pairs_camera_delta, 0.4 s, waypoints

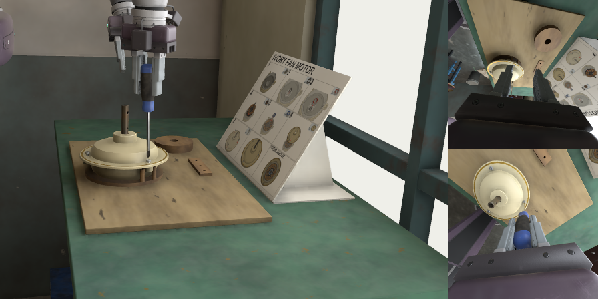R -150 -121 1166, -5 96 27, 96 13 -26, 27. L -220 -202 1442, 15 98 -14, 96 -11 27, 42. Base. Camera 1238, 6 -96 -27

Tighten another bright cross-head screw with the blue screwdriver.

R: position x=+1 y=-1 z=-3 rotation rx=+2.6 ry=-46.5 rz=-13.1 grip=-27 | L: position x=+0 y=+0 z=+0
